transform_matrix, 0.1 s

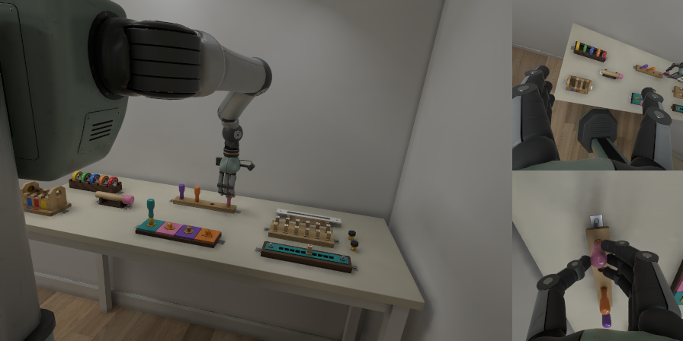R 652 -260 82, 1 0 -100, -99 14 -1, 19, tips 0 -18 144, 23 14 146, 0 19 147, -23 14 146. L 432 383 439, 61 -18 -77, 2 -97 25, 126, tips 0 76 145, 23 -74 147, 0 -74 147, -23 -74 147. Base. Camera -411 -427 520, 95 6 -30, 9 -99 9
right matrix: -0.136 -0.991 0.009 0.652 -0.991 0.136 0.002 -0.260 -0.003 -0.009 -1.000 0.082; gripper: 0.019; thumb: 0.000 -0.018 0.144; index: 0.023 0.014 0.146; middle: 0.000 0.019 0.147; ring: -0.023 0.014 0.146
left matrix: 0.788 0.021 0.615 0.432 0.168 -0.969 -0.182 0.383 0.592 0.247 -0.767 0.439; gripper: 0.126; thumb: 0.000 0.076 0.145; index: 0.023 -0.074 0.147; middle: 0.000 -0.074 0.147; ring: -0.023 -0.074 0.147
base: 0.000 0.000 0.000

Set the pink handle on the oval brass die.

right matrix: -0.132 -0.991 0.009 0.651 -0.991 0.132 0.001 -0.259 -0.003 -0.009 -1.000 0.100; gripper: 0.004; thumb: 0.000 -0.013 0.142; index: 0.023 0.013 0.146; middle: 0.000 0.011 0.145; ring: -0.023 0.013 0.146
left matrix: 0.788 0.021 0.616 0.432 0.168 -0.969 -0.182 0.383 0.593 0.246 -0.767 0.439
